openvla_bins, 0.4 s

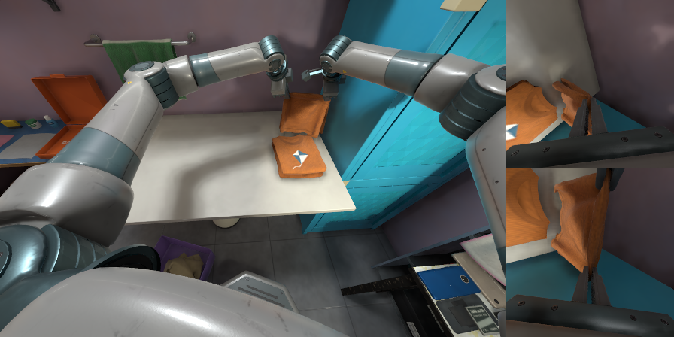R 321 -310 724, 32 5 94, 7 -100 3, 8. L 149 -322 734, 38 5 93, 7 -100 2, 7. Base. Head 18 50. Camera 569, 0 -64 -77

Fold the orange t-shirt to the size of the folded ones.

128 136 121 126 129 129 13 128 136 122 126 128 128 11 128 128 128 128 128
